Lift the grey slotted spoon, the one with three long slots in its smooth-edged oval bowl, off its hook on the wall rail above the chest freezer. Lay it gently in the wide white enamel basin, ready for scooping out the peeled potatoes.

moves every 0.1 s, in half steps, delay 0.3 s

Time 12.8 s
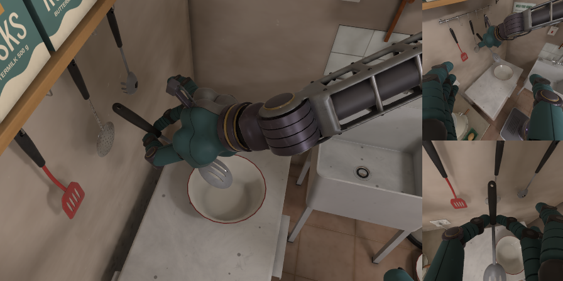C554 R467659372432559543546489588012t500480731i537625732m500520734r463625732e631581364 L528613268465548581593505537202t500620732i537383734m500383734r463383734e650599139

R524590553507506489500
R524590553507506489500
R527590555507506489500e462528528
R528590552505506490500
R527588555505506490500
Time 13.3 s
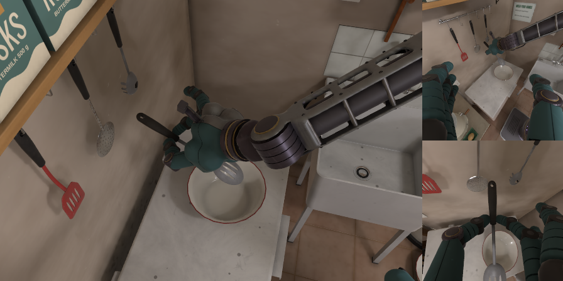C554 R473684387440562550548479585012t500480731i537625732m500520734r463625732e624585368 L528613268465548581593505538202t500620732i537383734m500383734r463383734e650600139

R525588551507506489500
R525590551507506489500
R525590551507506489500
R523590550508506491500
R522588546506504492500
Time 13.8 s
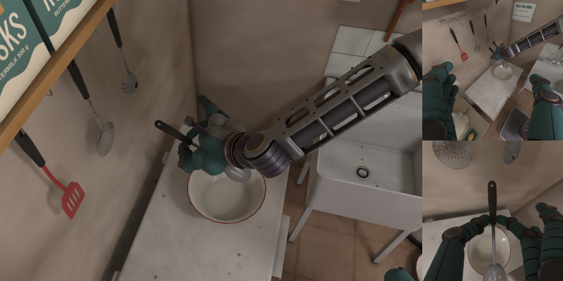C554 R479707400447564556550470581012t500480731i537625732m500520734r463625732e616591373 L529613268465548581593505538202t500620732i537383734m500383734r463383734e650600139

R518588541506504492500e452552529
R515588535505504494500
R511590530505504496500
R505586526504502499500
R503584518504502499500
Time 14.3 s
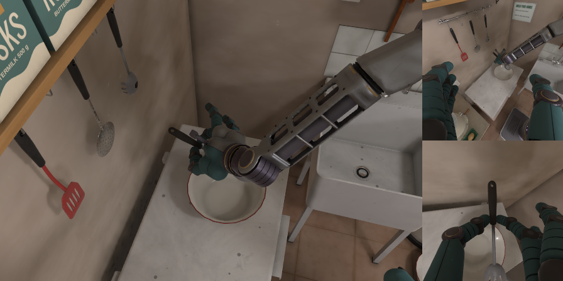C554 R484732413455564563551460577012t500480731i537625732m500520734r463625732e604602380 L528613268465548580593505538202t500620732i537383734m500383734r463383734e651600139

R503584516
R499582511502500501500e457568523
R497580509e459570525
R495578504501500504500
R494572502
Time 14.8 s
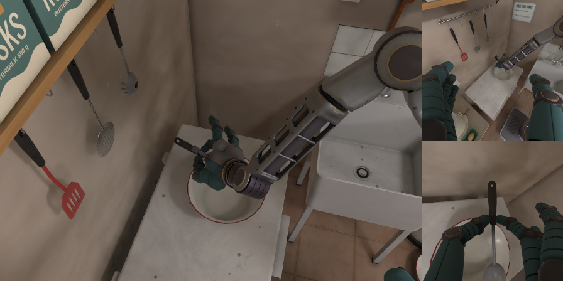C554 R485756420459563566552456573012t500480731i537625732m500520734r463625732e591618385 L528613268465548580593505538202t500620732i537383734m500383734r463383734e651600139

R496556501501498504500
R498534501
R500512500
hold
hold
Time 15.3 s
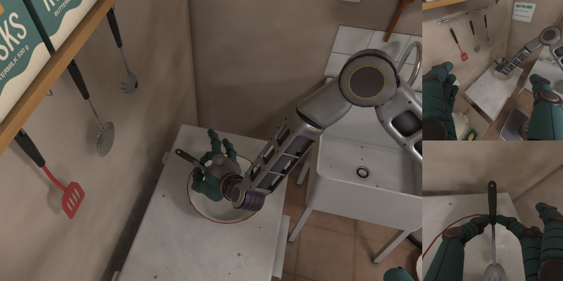C554 R483777422458560567553456573012t500480731i537625732m500520734r463625732e581634390 L528613268465548580593505538202t500620732i537383734m500383734r463383734e651600139

hold
hold
hold
R501496498
hold
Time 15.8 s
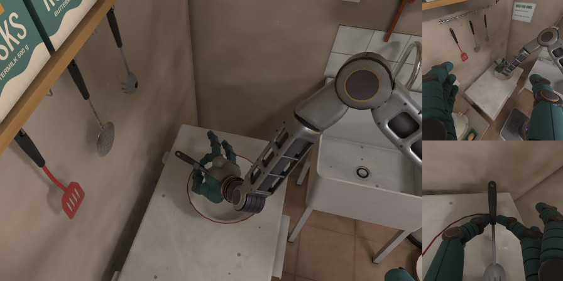C554 R483779422457560567553457573012t500480731i537625732m500520734r463625732e581636390 L528613268465548581593505537202t500620732i537383734m500383734r463383734e651600139

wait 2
R502498499
R503502497
R505506496
R506506498
R504506499
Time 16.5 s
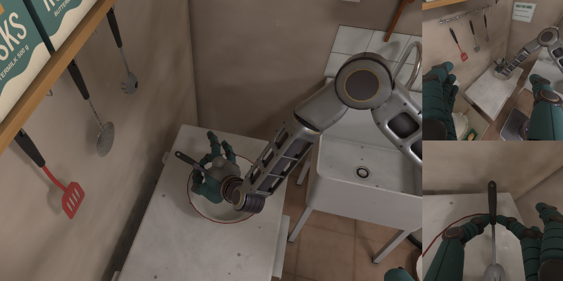C554 R483779422457560567553457573012t500480731i537625732m500520734r463625732e580636390 L528613268465548581593505537202t500620732i537383734m500383734r463383734e650600139

R504506499
R505506496
R505506496
R505506496
R504506499
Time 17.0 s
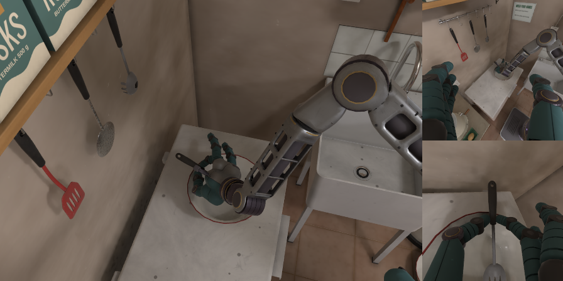C554 R484782421457560567553457573012t500480731i537625732m500520734r463625732e579638390 L528613268465548581593505537202t500620732i537383734m500383734r463383734e650600139

R504506499
R504506499
R502506499
R502506499
R502506499
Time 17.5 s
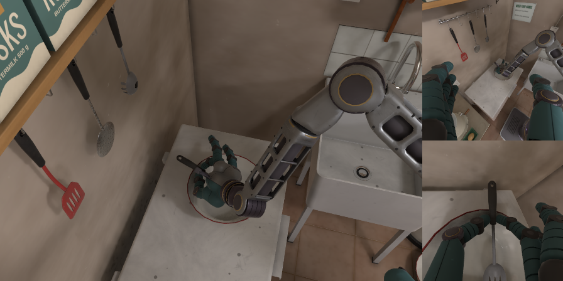C554 R484785421457560567553457573012t500480731i537625732m500520734r463625732e578640390 L528613268465548581593505537202t500620732i537383734m500383734r463383734e651600139

R502508499
R502510499
R502510499
R502508499
R502494499
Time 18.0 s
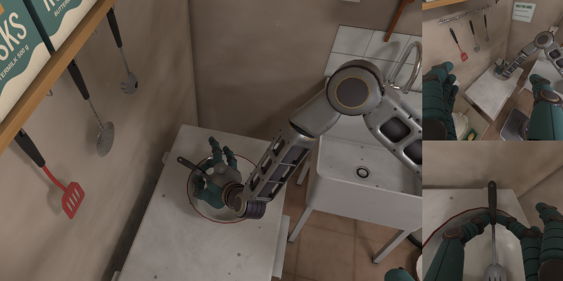C554 R484787421457560567553457573012t500480731i537625732m500520734r463625732e577642391 L529613268465548581593505537202t500620732i537383734m500383734r463383734e650600139

hold
hold
hold
hold
hold
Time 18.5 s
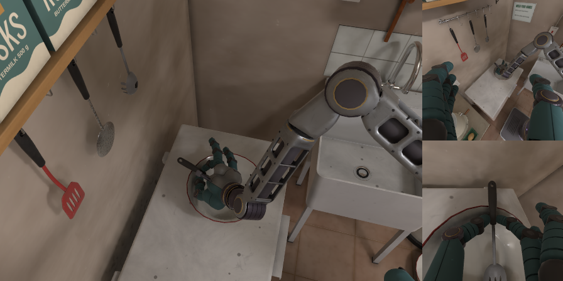C554 R484788421457560567553457573012t500480731i537625732m500520734r463625732e577643391 L528613268465548581593505537202t500620732i537383734m500383734r463383734e650600139

R502496501t500513495m500478491
Rt500504499m500493498
Rt500499500m500501500
R502496501t500499500m500501500
R503496503t500498499m500501499
R505492503t500497499m500501499
R508482500t500493500i500509496m500504500r500509496
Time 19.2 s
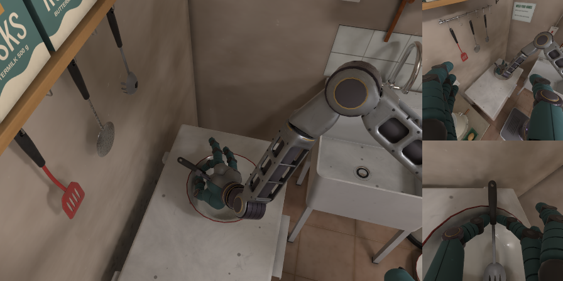C554 R485788421457560567553457573015t500479732i537625732m500522735r463625732e577643391 L528613268465548581593505537202t500620732i537383734m500383734r463383734e650600139

R513470494t500493500i500524487m500505500r500524487
R520450490498500501500t500495501i500526485m500503501r500526485
R528432490494500502500i500521486r500521486
R535420490487496504500i500516488r500516488
R537416491479492506500t500497500i500511491m500503500r500511491
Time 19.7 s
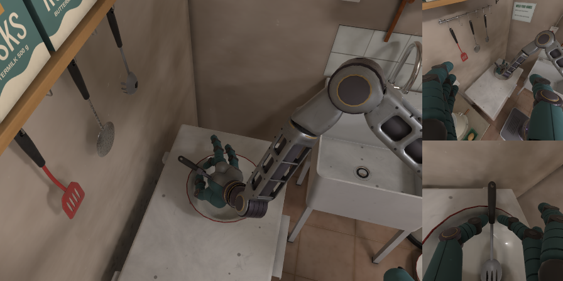C554 R486784421457560567553457573027t500472731i537642724m500527734r463642724e580637390 L528613268465548581593505537202t500620732i537383734m500383734r463383734e650600139

R539412491473490508500t500491500i500507494m500508500r500507494
R539410491469490507500t500486500m500513500e624406509
R539412491467488508500t500483500i500504496m500517500r500504496
R537416491469488509500t500482500m500518500
R531428493473490508500i500504496r500504496
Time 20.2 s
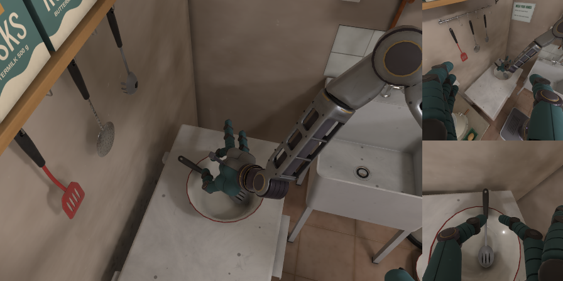C554 R494765417450566556551470581035t500467732i537661710m500530735r463661710e599618392 L529613268465548581593505537202t500620732i537383734m500383734r463383734e650600139

R524442495476492505500i500505495r500505495
R518458497484494503500
R512472497490496503500
R508486498
hold
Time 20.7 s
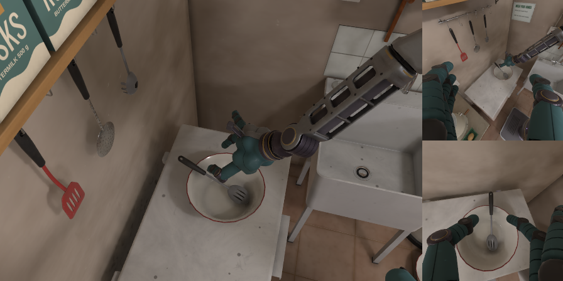C554 R502746414441574533544495590078t500446732i537660710m500552735r463661710e627598389 L529613268465548581593505537202t500620732i537383734m500383734r463383734e650599139

hold
R502496499
hold
hold
hold
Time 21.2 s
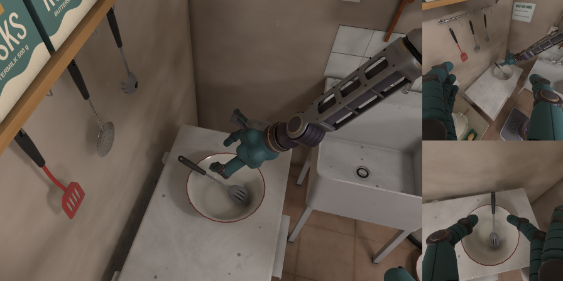C554 R503743414440574529543499591079t500445732i537660710m500552735r463661710e631596388 L528613268465548581593505537202t500620732i537383734m500383734r463383734e650599139

hold
hold
hold
hold
hold
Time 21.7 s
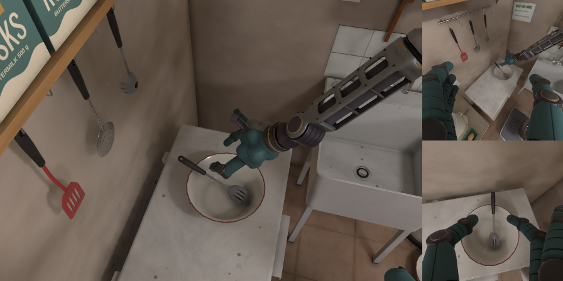C554 R503743414440574529543499590079t500445732i537660710m500552735r463661710e631596388 L529613268465548581593505537202t500620732i537383734m500383734r463383734e650599139

done
